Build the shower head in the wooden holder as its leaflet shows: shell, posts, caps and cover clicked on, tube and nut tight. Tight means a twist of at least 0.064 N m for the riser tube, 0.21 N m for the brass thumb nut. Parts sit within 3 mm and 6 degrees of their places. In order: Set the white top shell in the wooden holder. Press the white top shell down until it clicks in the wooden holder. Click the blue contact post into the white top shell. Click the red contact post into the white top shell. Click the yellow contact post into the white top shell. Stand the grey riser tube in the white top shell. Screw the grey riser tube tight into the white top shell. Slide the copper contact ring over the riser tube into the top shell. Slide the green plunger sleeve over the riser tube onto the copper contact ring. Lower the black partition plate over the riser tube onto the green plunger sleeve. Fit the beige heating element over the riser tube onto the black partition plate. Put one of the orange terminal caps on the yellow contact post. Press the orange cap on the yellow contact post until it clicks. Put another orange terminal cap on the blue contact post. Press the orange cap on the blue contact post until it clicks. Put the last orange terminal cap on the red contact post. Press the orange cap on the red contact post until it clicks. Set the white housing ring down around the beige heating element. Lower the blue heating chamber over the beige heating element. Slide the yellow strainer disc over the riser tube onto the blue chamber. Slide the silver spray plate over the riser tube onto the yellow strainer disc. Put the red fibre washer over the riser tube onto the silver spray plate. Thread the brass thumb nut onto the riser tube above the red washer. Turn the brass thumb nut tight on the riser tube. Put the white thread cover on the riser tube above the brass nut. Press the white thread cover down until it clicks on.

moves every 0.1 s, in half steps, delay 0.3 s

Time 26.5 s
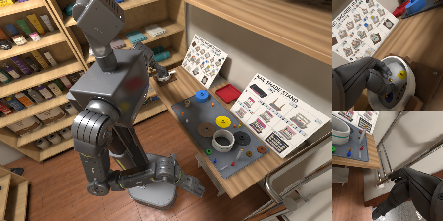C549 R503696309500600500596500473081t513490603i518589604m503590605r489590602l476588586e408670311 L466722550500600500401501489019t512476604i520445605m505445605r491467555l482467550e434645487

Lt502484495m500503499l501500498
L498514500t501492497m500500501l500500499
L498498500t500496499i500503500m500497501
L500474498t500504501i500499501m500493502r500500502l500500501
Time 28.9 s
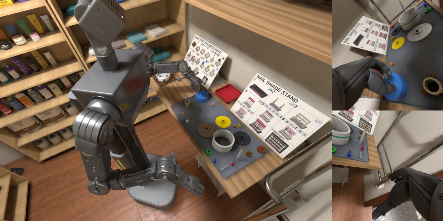C549 R504696310500600500596500473081t513490603i518589604m503590605r489590602l476588586e409671311 L532701466505600508417499555021t513478605i520444605m505444605r492466555l482467550e439652483

L538500324503536496500e589548451
L533500323501536496500e587546439
L525502322501536496500e582544428
L518504323501536494500e578542417
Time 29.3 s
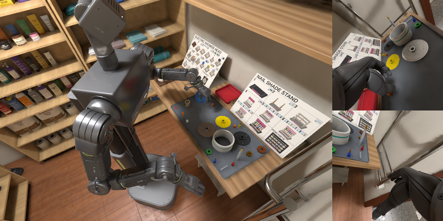C549 R504696310500600500596500473081t513490603i518589604m503590605r489590602l476588586e409671311 L540701441507599509428499569021t513478605i520444605m505444605r492466555l482467550e450657479

L512506322501536494500e573540408
L505508320501536494500e568534402
L499510319501536496500e564528395
L492512321501534496500e556522392
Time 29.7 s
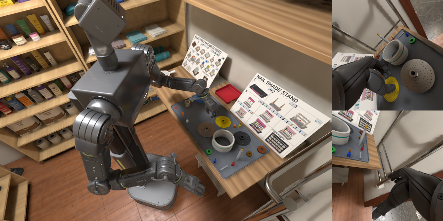C549 R504696310500600500596500473081t513490603i518589604m503590605r489590602l476588586e409671311 L545702411511599508443500582021t513478605i520444605m505444605r492466555l482467550e464665468

L486516322501534496500e548516388
L482520325501532494500e553504399
L477526340501530496500e554494416
L478532361499526496500e559486437
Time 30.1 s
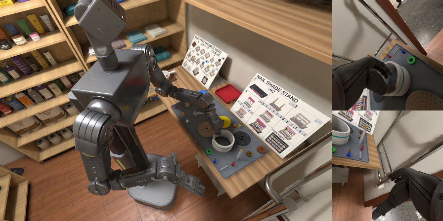C549 R504696310500600500596500473081t513490603i518589604m503590605r489590602l476588586e409671311 L546704382515599507460500592021t513478605i520444605m505444605r492466555l482467550e475670450

L480534400498520498500e553482460
L484534435498512498500e544484479
L491524468
hold
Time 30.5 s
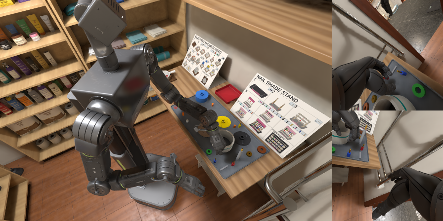C549 R504696310500600500596500473081t513490603i518589604m503590605r489590602l476588586e408671311 L543709355518598505476500597021t513478605i520444605m505444605r492466555l482467550e484670435

L496504497500502500500
L498500500
hold
hold
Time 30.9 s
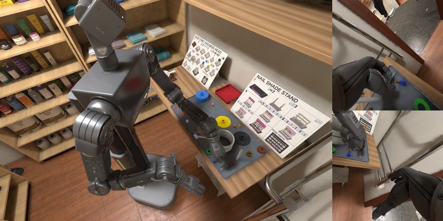C549 R504696310500600500596500473081t513490603i518589604m503590605r489590602l476588586e408671311 L541712349519598504479500598021t513478605i520444605m505444605r492466555l482467550e489668432

hold
hold
hold
L497500504
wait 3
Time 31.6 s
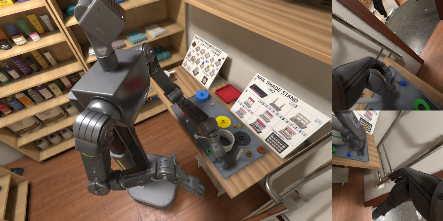C549 R504696310500600500596500473081t513490603i518589604m503590605r489590602l476588586e408671311 L541713349519598504480500598021t513478605i520444605m505444605r492466555l482467550e490668432

L497516504
L497534506
L495548505
L497550506
L497544504
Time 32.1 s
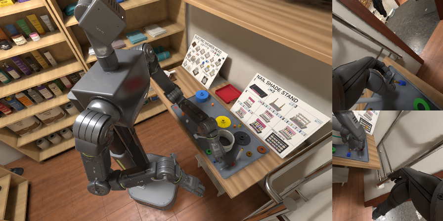C549 R504696310500600500596500473081t513490603i518589604m503590605r489590602l476588586e408671311 L541713350519598504480500598021t513478605i520444605m505444605r492466555l482467550e489668433

L497532504
L498518502
hold
hold
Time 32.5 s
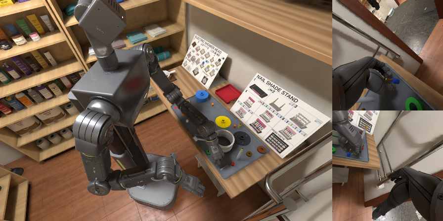C549 R504696310500600500596500473081t513490603i518589604m503590605r489590602l476588586e408671311 L541721350518598504480500598021t513478605i520444605m505444605r492466555l482467550e488669432

Lt500497500i500502500m500503500
Lt500495500i500504500m500505500
Lt500495500i500504500m500505500
Lt500495500i500504500m500505500
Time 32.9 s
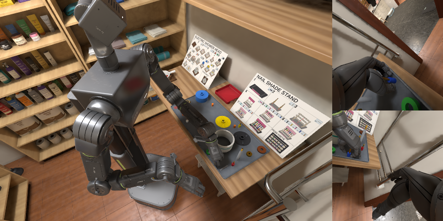C549 R504696310500600500596500473081t513490603i518589604m503590605r489590602l476588586e408671311 L541724350518598504480500598021t513478605i520444605m505444605r492466555l482467550e488669431

Lt500495500i500504500m500505500
Lt500495500i500504500m500503500
Lt500500499i500505500m500500499
L498500502t500496499i500501500m500503499
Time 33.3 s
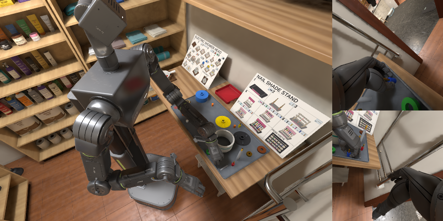C549 R504696310500600500596500473081t513490603i518589604m503590605r489590602l476588586e408671311 L541724350518598504480500598010t513472605i520450605m505450606r492466555l482467550e488669431

Lt500492497i499502499m500505498r500500499l500500499
Li499501499m500504499r500500497l500500498
Lt501493498
Ll501500498
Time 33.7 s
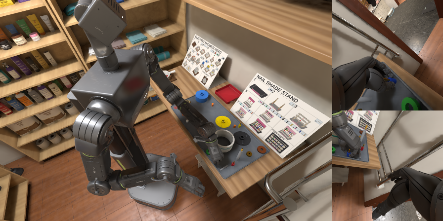C549 R504696310500600500596500473081t513490603i518589604m503590605r489590602l476588586e408671311 L541724350519598504480500598008t513472605i520451606m506451606r492466555l482467550e488669431

Lr500500498l501499498
hold
hold
L500482502
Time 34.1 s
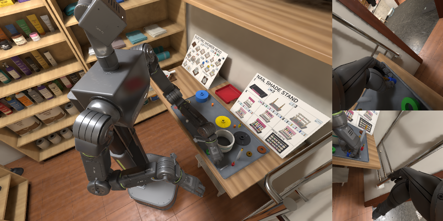C549 R504696310500600500596500473081t513490603i518589604m503590605r489590602l476588586e408671311 L541724350519598504480500598008t513471604i520450605m506450606r492466553l482467548e488669431

L499460506t500494499i500503499r500499499l500500499
L502430523500494500500
L505410545498488500500
L509404582498478500500t500493498m499505498
L511408619500468500500t500492498r500499499
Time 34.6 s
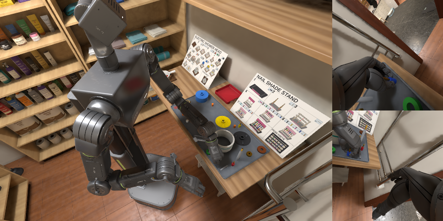C549 R504696310500600500596500473081t513490603i518589604m503590605r489590602l476588586e408671311 L541721350518598504480500598008t513471605i520451605m506450606r492466551l482466546e488669432

L513422648500460500500i499503499l500499499
L510438664502454500500m500505498r500499498
L507452671502452500500
L502464675502450500500l500500499e436474607
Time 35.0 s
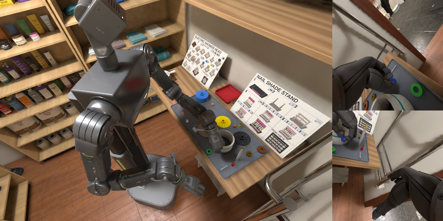C549 R504696310500600500596500473081t513490603i518589604m503590605r489590602l476588586e408671311 L542707362518598505469501595008t513471605i520451605m505451606r492465550l482466545e487668443

L498472676502448500500e427468604
L492478677502448500500e419462598
L484484678502448500500
L477488679502446500500
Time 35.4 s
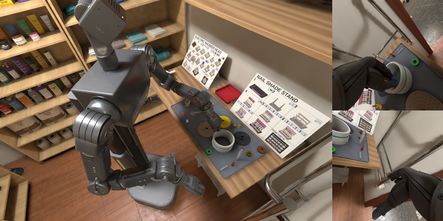C549 R504696310500600500596500473081t513490603i518589604m503590605r489590602l476588586e408671311 L544697393515598510442501582007t513471605i520451605m505451606r492464548l482465544e475664466

L471492678502446500500
L466496677502446500500
L460498674502444500500e389454537
L452502673502444500500e386462518
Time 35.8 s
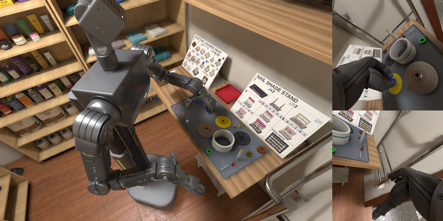C549 R504696310500600500596500473081t513490603i518589604m503590605r489590602l476588586e409671311 L541694423511598514420501560007t513471605i520451605m505451606r492464548l482466544e460656481

L444504671502444500500
L438508670504444501500
L430510669504444501500
L425512666504444501500
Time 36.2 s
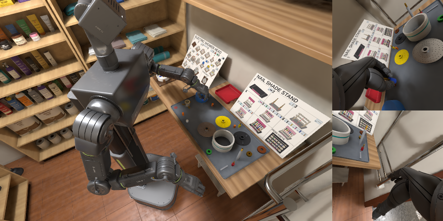C549 R504696310500600500596500473081t513490603i518589604m503590605r489590602l476588586e409670311 L536694448507599515407501537007t513471605i520451605m505451606r492464548l482466544e446650486

L417514663504444501500
L413516660504444501500e424492457
L406518655504444501500e432506444
L399520652502444500500e446524433
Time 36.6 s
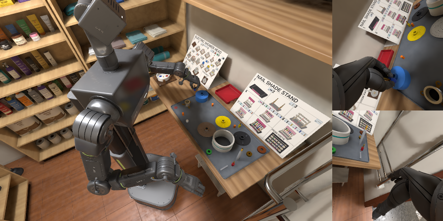C549 R504696310500600500596500473081t513490603i518589604m503590605r489590602l476588586e409671311 L525696476501599517400500506007t513471605i520451605m505451606r492464548l482466544e428644485

L394522645502444500500e455524438
L388524642502446500500
L383528637502446500500
L379530635502448500500
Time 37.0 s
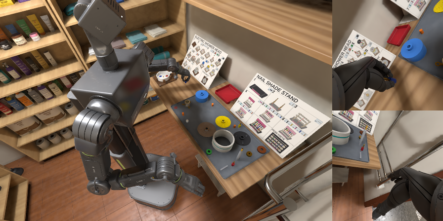C549 R504696310500600500596500473081t513490603i518589604m503590605r489590602l476588586e409671311 L508699505495599516404500471007t513471605i520451605m505451606r492464548l482466544e415645475

L376530630502448500500
L372532625502448500500
L372536617502450500500t499492497
L377538608502454502500
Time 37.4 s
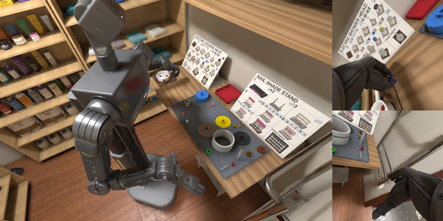C549 R504696310500600500596500473081t513490603i518589604m503590605r489590602l476588586e409671311 L492703525491599514415500447007t513471605i520451605m505451606r492464548l482466544e412645471

L395540588502462502500
L416538568502470502500
L445536542502480500500
L468528521
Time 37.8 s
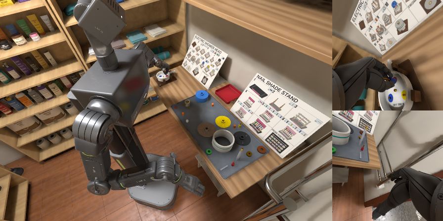C549 R504696310500600500596500473081t513490603i518589604m503590605r489590602l476588586e409671311 L471709545488599511434500425007t513471605i520451605m505451606r492464548l482466544e411645472

L485518508
hold
hold
hold
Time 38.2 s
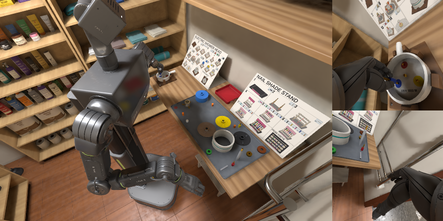C549 R504696310500600500596500473081t513490603i518589604m503590605r489590602l476588586e409671311 L460715555486599510444500417007t512471604i520451605m505451606r492464548l482466544e414646473

hold
hold
hold
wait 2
L501500496
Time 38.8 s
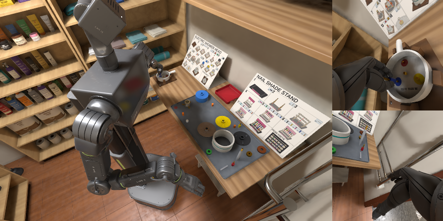C549 R504696310500600500596500473081t513490603i518589604m503590605r489590602l476588586e409671311 L459716555486598510445501417007t512471604i520451605m505451606r492464548l482466544e414646473

hold
L503498496
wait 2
L500498498
hold
L500502498
L501506496500498498500
L501510496
L501512496
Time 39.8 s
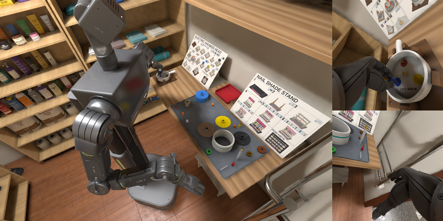C549 R504696310500600500596500473081t513490603i518589604m503590605r489590602l476588586e409671311 L460716554486598510445501417007t512471604i520451605m505451606r492464548l482466544e415646473

L500510498
L500506498
hold
hold
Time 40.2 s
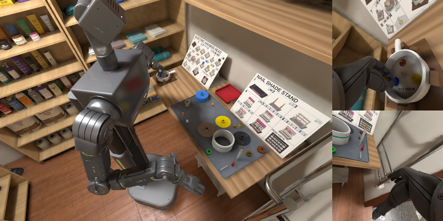C549 R504696310500600500596500473081t513490603i518589604m503590605r489590602l476588586e409671311 L460718554487599510445501416007t512471604i520451605m505451606r492464548l482466544e415647472

hold
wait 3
Lt501487495i499507497m500508496
Lt502479491i498511495m499512494
L500500498t503476490i498512495m499513493
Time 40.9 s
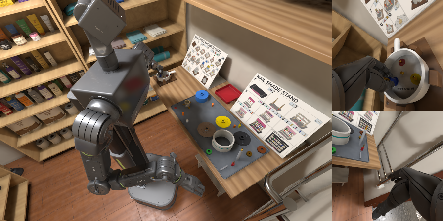C549 R504696310500600500596500473081t513490603i518589604m503590605r489590602l476588586e409671311 L460719554487599510445501416007t512470604i520451605m505450606r492464548l482466544e415648472

Lt502480492i498509496m500512494r499500499
L500506498t502484494i499507497m501509496l500499499
L500514498
L500518498t501482493i498508497m499511495
